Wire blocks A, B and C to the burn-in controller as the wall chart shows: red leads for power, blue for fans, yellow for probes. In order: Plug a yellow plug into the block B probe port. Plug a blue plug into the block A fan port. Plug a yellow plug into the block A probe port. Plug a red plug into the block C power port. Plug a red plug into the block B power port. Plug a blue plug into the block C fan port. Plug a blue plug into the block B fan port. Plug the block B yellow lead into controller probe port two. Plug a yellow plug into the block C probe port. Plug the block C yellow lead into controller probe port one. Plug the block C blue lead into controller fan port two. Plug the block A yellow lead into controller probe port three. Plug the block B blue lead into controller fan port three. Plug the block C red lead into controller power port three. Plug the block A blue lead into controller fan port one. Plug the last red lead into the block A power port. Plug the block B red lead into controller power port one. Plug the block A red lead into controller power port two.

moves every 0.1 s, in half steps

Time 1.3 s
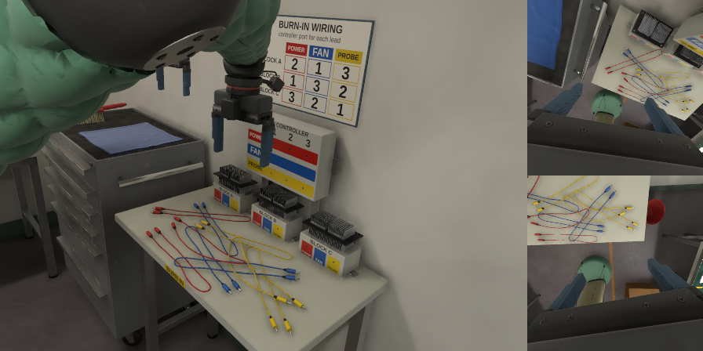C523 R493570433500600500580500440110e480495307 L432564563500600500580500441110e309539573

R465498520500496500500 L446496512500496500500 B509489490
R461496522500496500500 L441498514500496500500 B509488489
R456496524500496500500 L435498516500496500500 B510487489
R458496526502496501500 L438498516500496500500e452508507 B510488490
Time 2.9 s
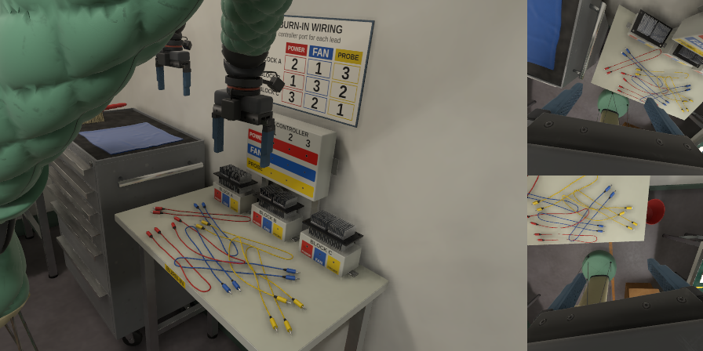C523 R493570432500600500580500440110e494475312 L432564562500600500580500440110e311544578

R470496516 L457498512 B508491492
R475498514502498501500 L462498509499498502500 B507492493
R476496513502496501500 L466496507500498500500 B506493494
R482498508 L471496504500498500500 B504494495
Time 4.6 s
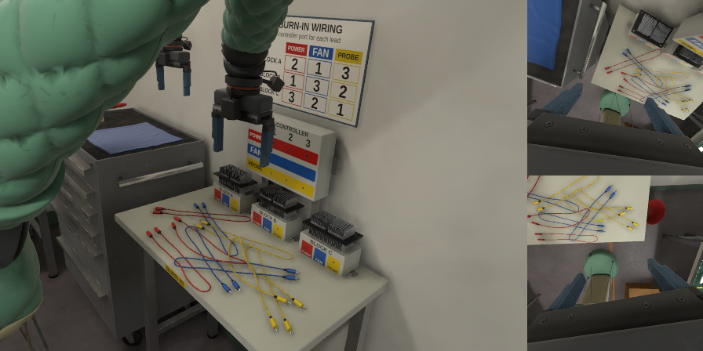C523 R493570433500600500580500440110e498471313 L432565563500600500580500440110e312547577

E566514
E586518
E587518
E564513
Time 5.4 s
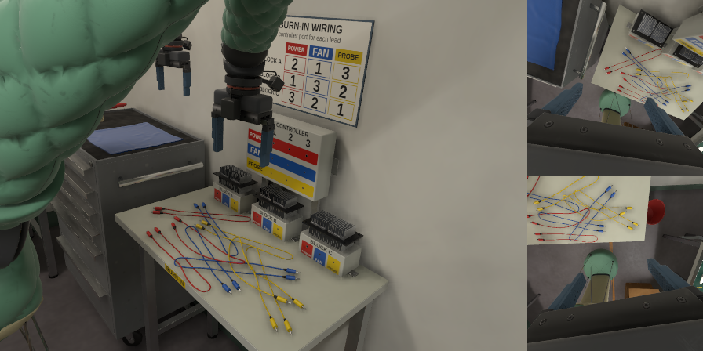C523 R493569433500600500580500440110e498471313 L432565563500600500580500440110e312547577

hold
hold
L515500479500502500478
L532504459501504499460
L549514438504510499460
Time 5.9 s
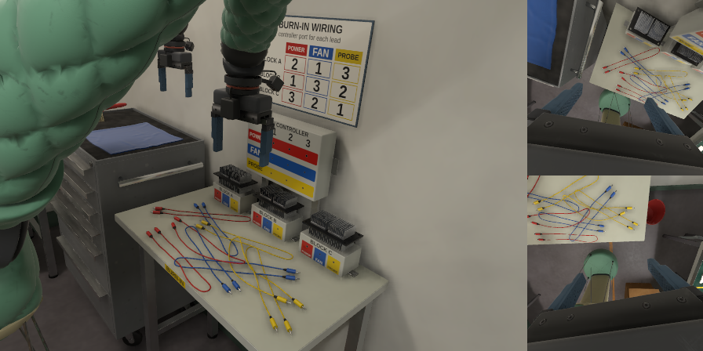C523 R493569433500600500580500440110e498471313 L435565559501600500579500439105e316547578

L560522424506514497460
L567532417506518494461e575502503
L567536420507522493460
L564538423507524493478
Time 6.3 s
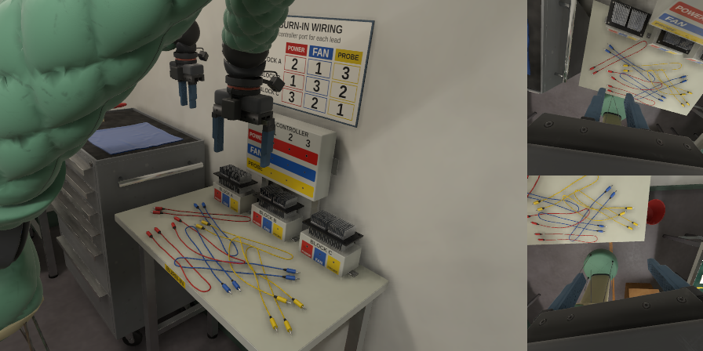C523 R493570433500600500580500440110e498471313 L449572543504600505571500429025e330547578

L563540421506524491496
L563542424506524491500
L563544424507526490500e575518495
L564548423507528490500e578520492
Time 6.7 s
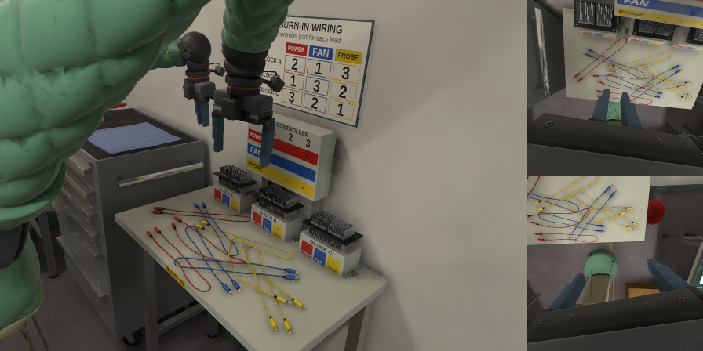C523 R493570433500600500580500440110e498471313 L463582527511599508557500418021e346550578

L564548423505528489500e578522489
L563548424504528490500
L560548424504528487500
L558552426504528487500
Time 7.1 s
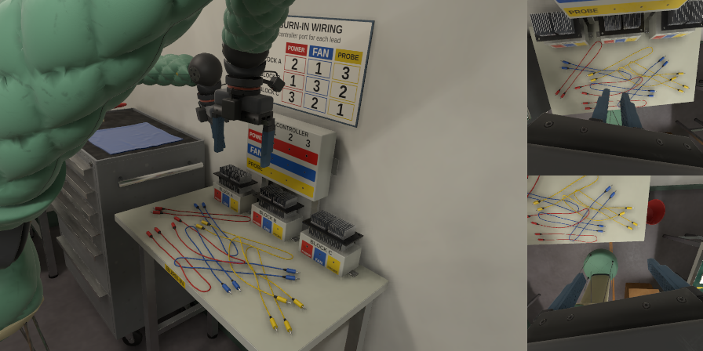C523 R493570432500600500580500440110e498470313 L477593511520598509538500408021e362554575

L560552427503528489500
L560552427503528489500
L558552428503528486500
L558554426501528487500e565540476
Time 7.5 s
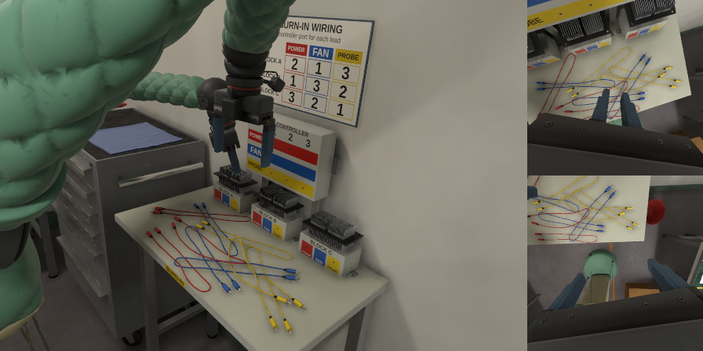C523 R493570432500600500580500440110e498470313 L491605495530595506518500402021e377562571

Re510504513 L557554427501528487500e562540474
L558556428501530487500e559548474
L557558430500530486500e555550472
L556560428498528487500
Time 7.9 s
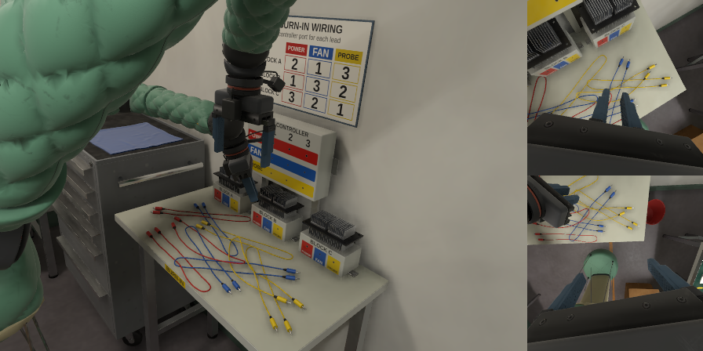C523 R493570432500600500580500440110e498471313 L504618479538592499496500400021e390570565

L556556431498528487500
L556562428498528487500
L553562431497528486500
L551562433496528487500
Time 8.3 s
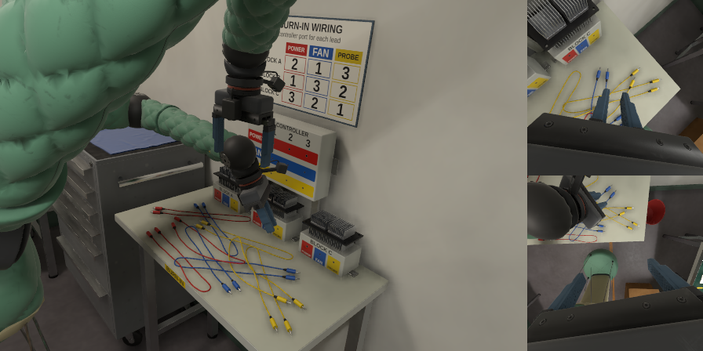C523 R493570432500600500580500440110e498471313 L516631464545589489476500403021e401580557

L550568434496528487500
L549570436496526487500
L547574440496526487500
L537568450496522490500
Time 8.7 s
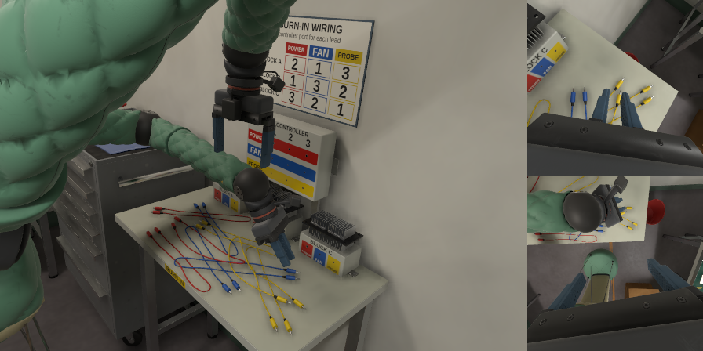C523 R493570432500600500580500440110e498471313 L527647449549584477457500410021e410592549

L528564460496516493500
L517552477499510496500
L508538489500506497500
L501520496
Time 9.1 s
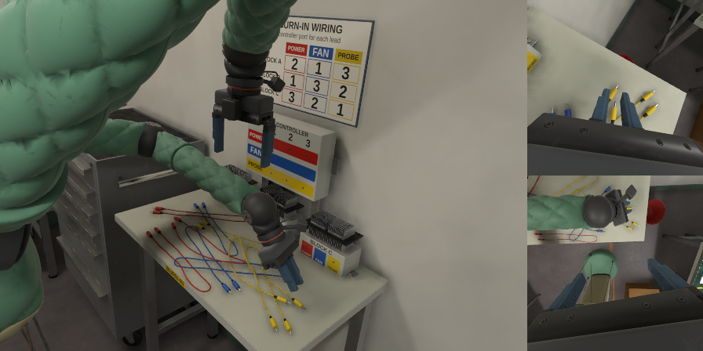C523 R493570432500600500580500440110e498470314 L532658443549582471449500414021e413600544

L499506499499500499500
hold
hold
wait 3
L496494501
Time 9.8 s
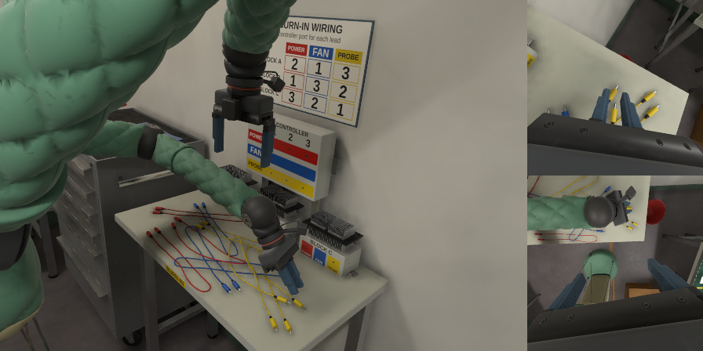C523 R493570432500600500580500440110e498470313 L532660443549582471449500414021e413601544

hold
L496494501
hold
hold
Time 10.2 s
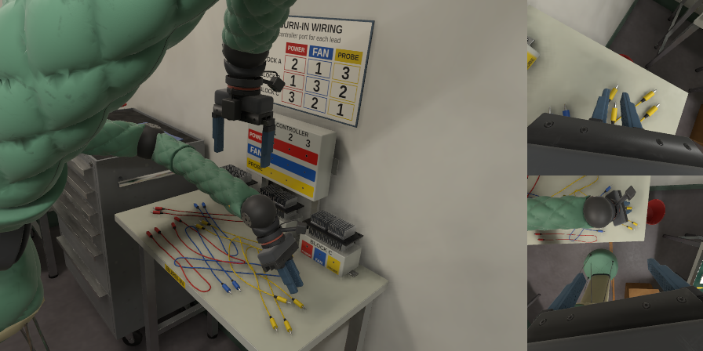C523 R493570432500600500580500440110e498470313 L532659443549582471449500414021e412600544

L501514499500500500503
L506530497
L504536496501502501500
L503534497
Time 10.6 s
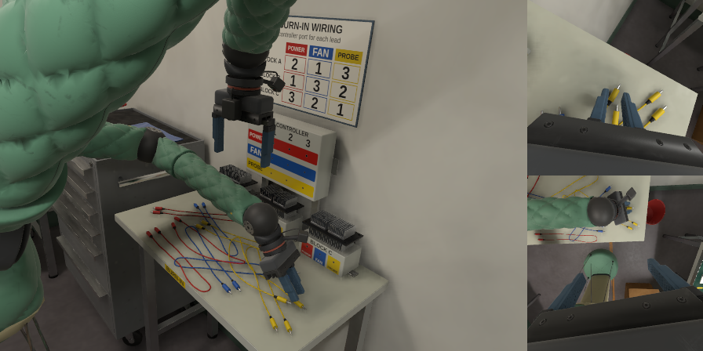C523 R493570432500600500580500440110e498470313 L533666443548582471448500415024e413603542

L500526497500500500500
L499518499
L497508500
hold
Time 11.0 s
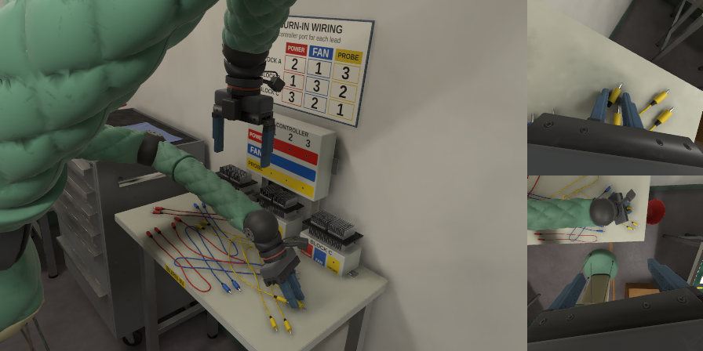C523 R493570432500600500580500440110e498470314 L534670442548582471448500414024e413605541

hold
L497496500500500500476
hold
hold
hold
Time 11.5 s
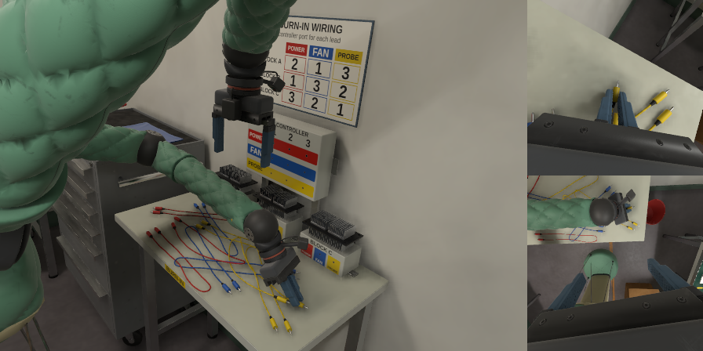C523 R493570432500600500580500440110e498470314 L534670443548582471448500414011e413605541

hold
hold
hold
hold
L497474503500498500500
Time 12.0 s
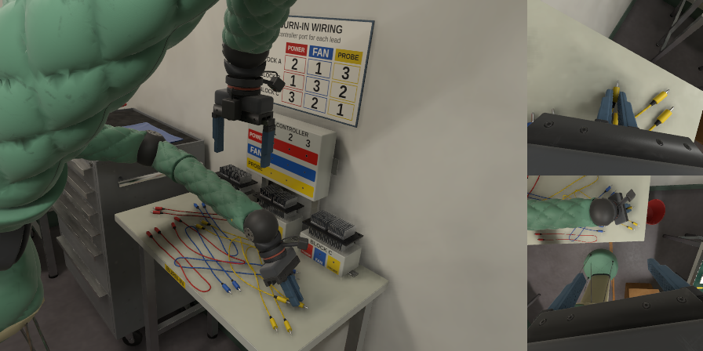C523 R493570432500600500580500440110e498470314 L534670443548582471448500414011e413605541

L495454511500494500500
L484446537500478500500e480490520
L471452561500462500500
L466464578499454499500
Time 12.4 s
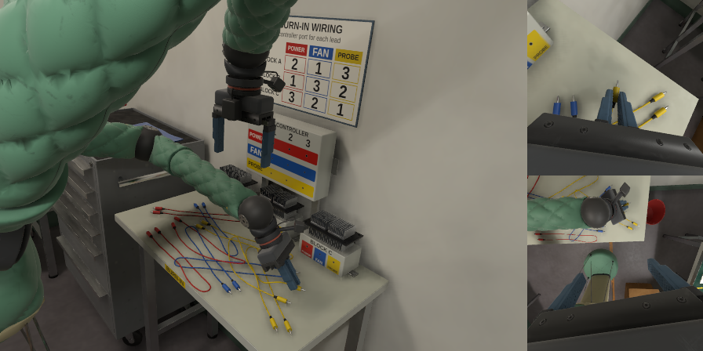C523 R493570432500600500580500440110e498470314 L531660450552583479463500407011e409602546

L467474582501452499500
L467482588501448499500
L466486587500448500500
L466490587500448500500
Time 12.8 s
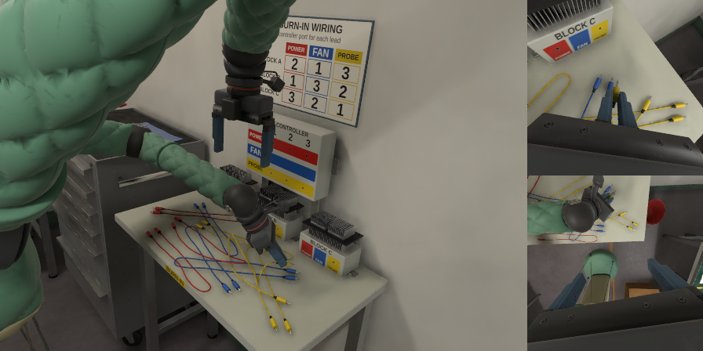C523 R493570432500600500580500440110e498471313 L524656469557582499499500400011e399604553

L467492585500450500500
L467496588500450500500e469518512
L466500590501448501500e470520510
L470504591503450500500
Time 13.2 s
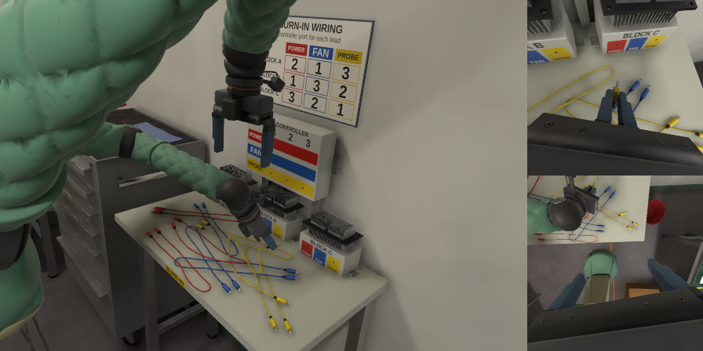C523 R493570432500600500580500440110e498471313 L517656487553582520536499407011e391606557

L473510591503450500500
L479516582500456500500
L485520572500464500500
L497520555500476500500
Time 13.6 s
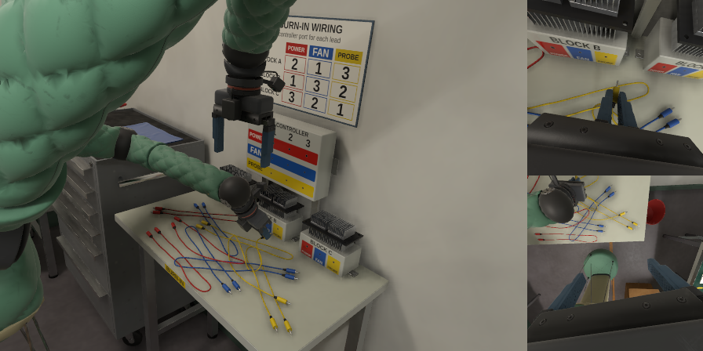C523 R493570432500600500580500440110e498471313 L513660505544582536564500423011e386609558

L503516534501488499500
L503510514
L500504506
L499498501500500500500
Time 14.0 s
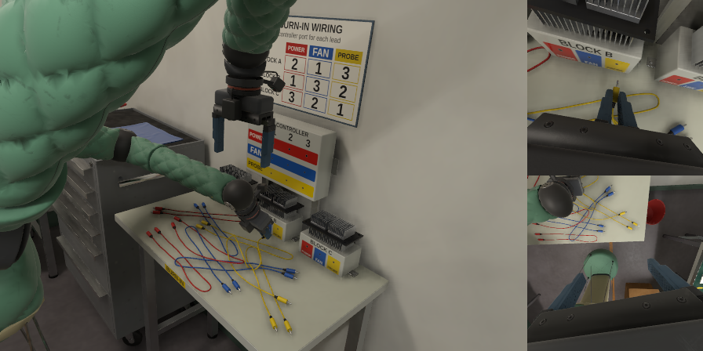C523 R493570432500600500580500440110e498471313 L514663510542582539568500427011e386610558

hold
hold
hold
hold
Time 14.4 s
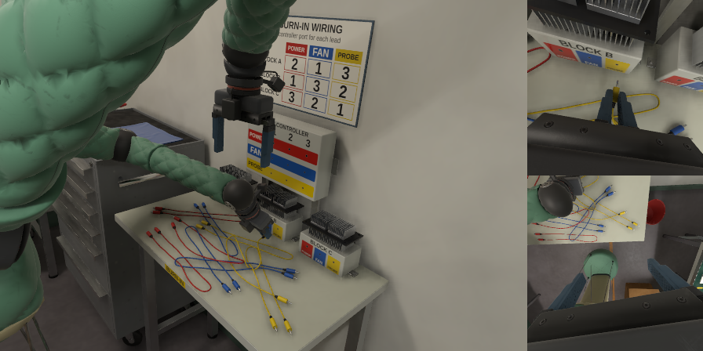C523 R493570432500600500580500440110e498471313 L514663510542582539568500427011e386610558

hold
hold
hold
L502498516
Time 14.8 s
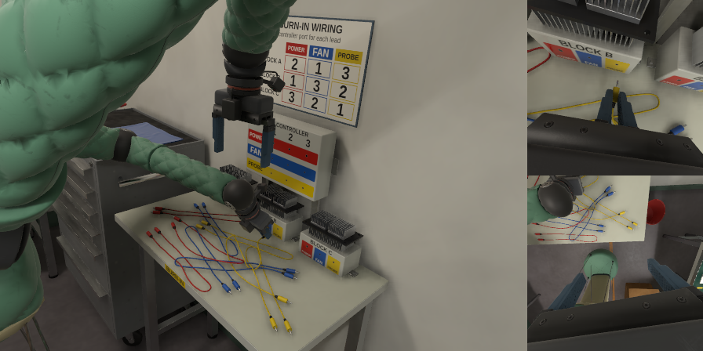C523 R493570432500600500580500440110e498471313 L514663510542582539568500427011e386610558

L509498531499502501500
L512498531
L510496518500500500500
L510496510
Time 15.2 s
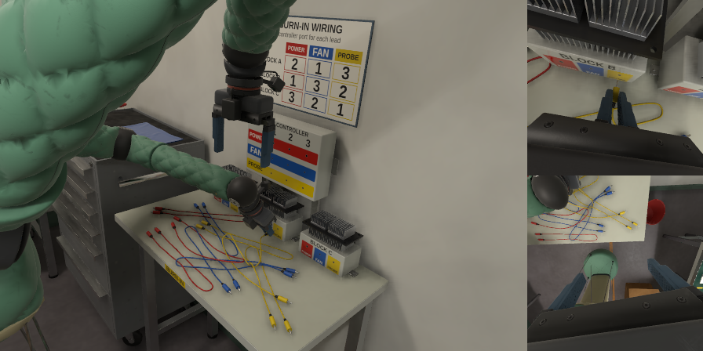C523 R493570432500600500580500440110e498471313 L517663515542583538568500426011e386609559

L510496510
L510496510
L509496511
L510496513
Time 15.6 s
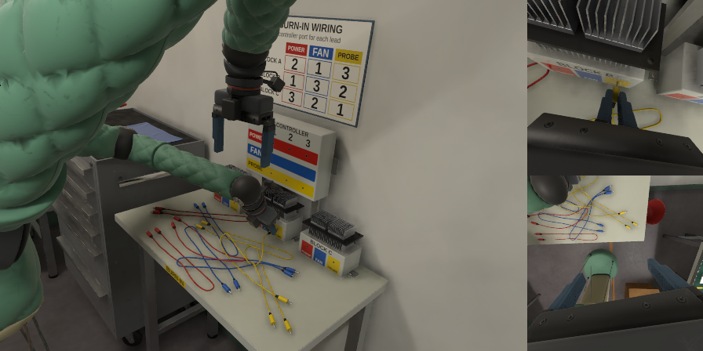C523 R493570432500600500580500440110e498471313 L519663517541583538568500426011e387608558

L512496514e508510491
L513496515e511508491
L516498518
hold
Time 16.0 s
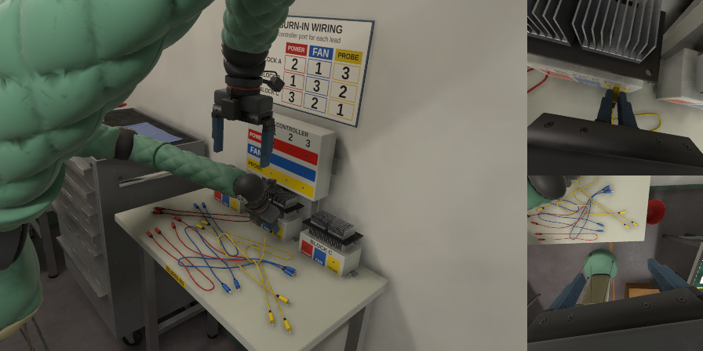C523 R493570432500600500580500440110e498471313 L521663519541583538568500426011e387608558

L509498511
hold
hold
hold
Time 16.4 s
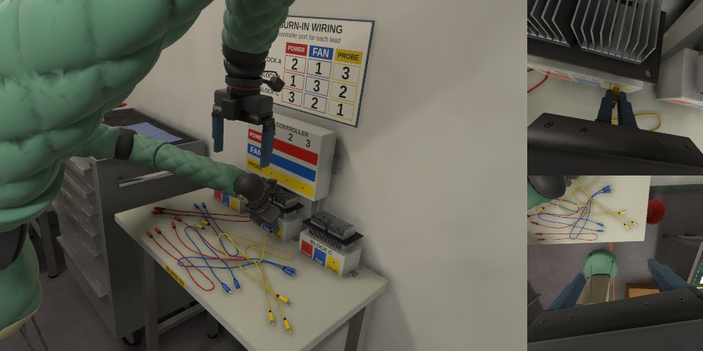C523 R493570432500600500580500440110e498471314 L521663519540584537568500426011e388608558

L503498506
L500498503
L497498500
L496498499
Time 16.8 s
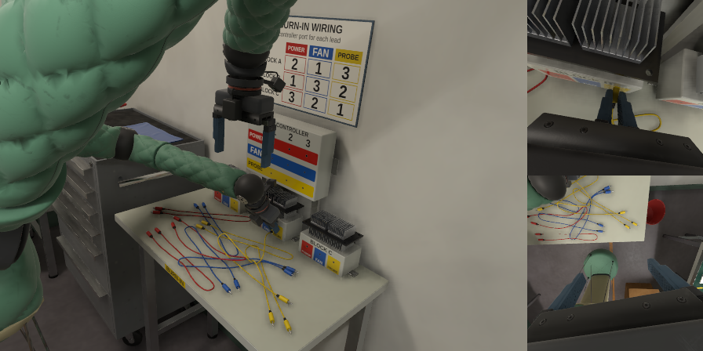C523 R494570433500600500580500440110e498471313 L521663519541583538568500426011e387608558

hold
hold
L496498499500500500510
L497498500
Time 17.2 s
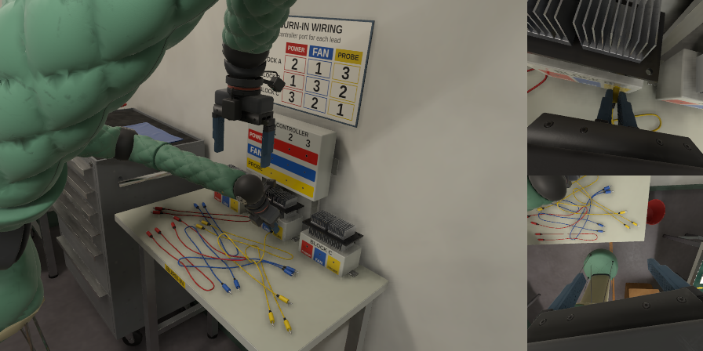C523 R493570432500600500580500440110e498471313 L521663519542582538568500426011e387608558

hold
hold
hold
hold
L490478493
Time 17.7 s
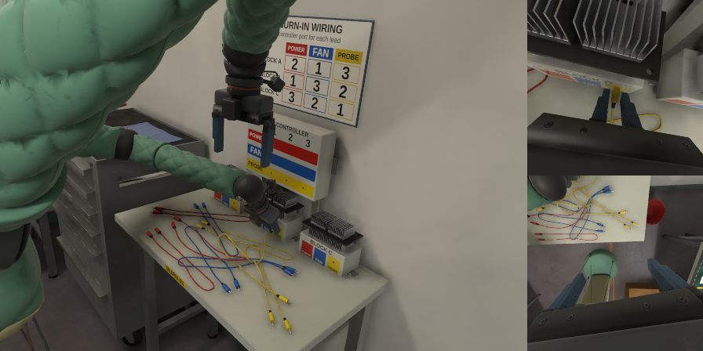C523 R493570432500600500580500440110e498471313 L521663519542582538568500426021e387609558

L480456486500498500500
L462440488500492500500
L443438498500484500500
L427450527500474500500
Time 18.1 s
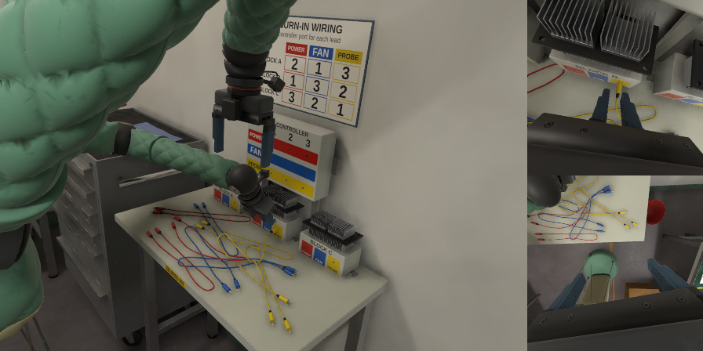C523 R493570432500600500580500440110e498471313 L513652517539582541572500430021e384604561

L419468552500462500500e456502519
L416484566500456500500e454510516
L419492569500456500500e455510515
L419496572500454500500e459486519
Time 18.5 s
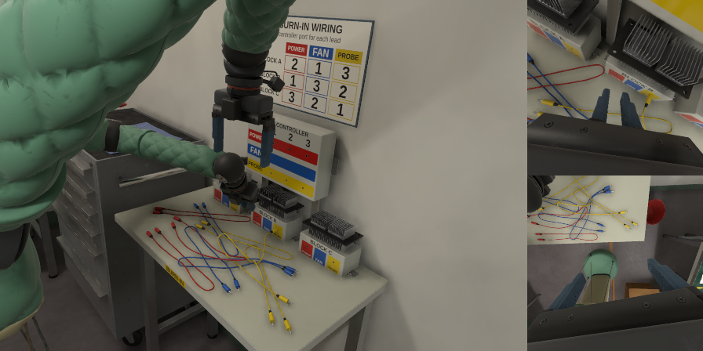C523 R493570432500600500580500440110e498471313 L497648529527582550589500454021e373604566

L419498572500454500500e459462525
L420498573501454501500e462444527
L423502570501456501500e465458522
L422504572500454500500e461462520
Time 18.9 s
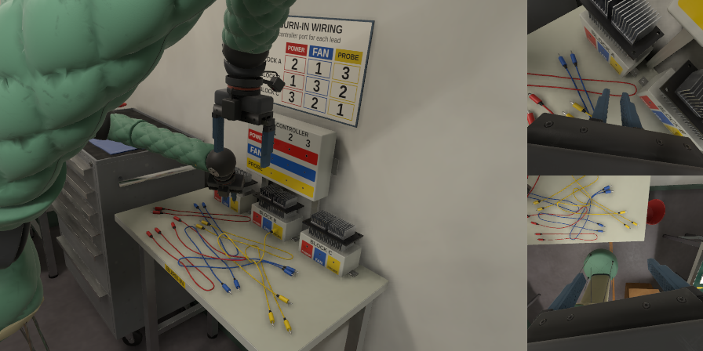C523 R493570432500600500580500440110e498471313 L480648545508582557599500486021e364595571

L423510570500456500500e459476516
L425514572500456500500e461474515
L427522566499458501500e466476512
L436524560500462500500
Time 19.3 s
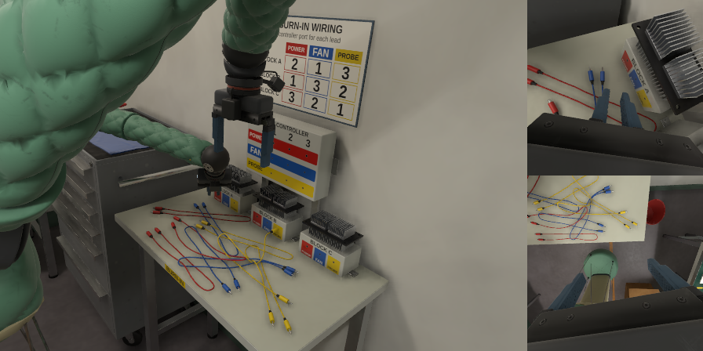C523 R493570432500600500580500440110e498471313 L466651558492582557599500514021e354588575

L447532549500468500500
L465532530500480500500
L483524514500490500500
L493516504
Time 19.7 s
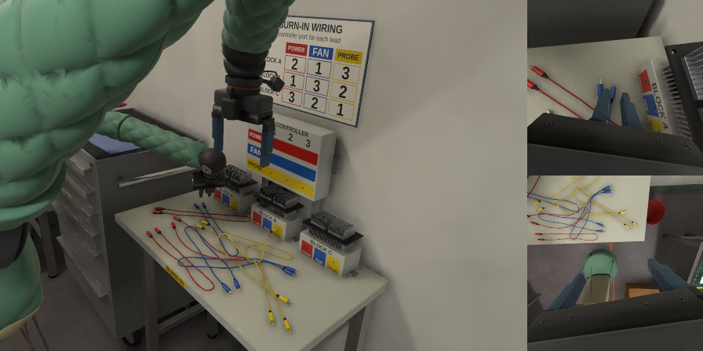C523 R493570433500600500580500440110e498471313 L457659568481582554594500534021e349591576

L497506500
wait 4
L499498499
hold
hold
